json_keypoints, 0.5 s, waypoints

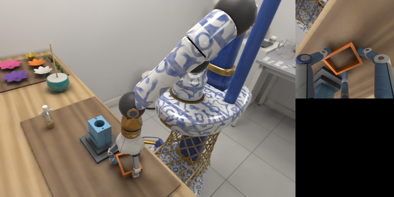R 445 81 29, 0 1 -100, 97 23 0, 77, tips 0 -47 146, 38 22 147, -42 25 147. Base. Camera 706 392 602, -58 -57 -59, -74 66 9
{"arm": {"points": [444.8, 79.8, 149.3, 397.8, 69.4, 29.1, 492.5, 91.9, 29.6], "thumb": [0.0, -47.2, 146.4], "index": [38.2, 22.3, 146.6], "middle": [-41.7, 24.6, 146.5]}, "base": [0.0, 0.0, 0.000]}

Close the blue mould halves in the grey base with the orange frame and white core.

{"arm": {"points": [445.1, 79.0, 165.5, 407.3, 70.8, 45.3, 483.7, 88.9, 45.7], "thumb": [0.0, -28.2, 143.4], "index": [17.2, 9.3, 140.6], "middle": [-18.7, 10.6, 141.5]}}
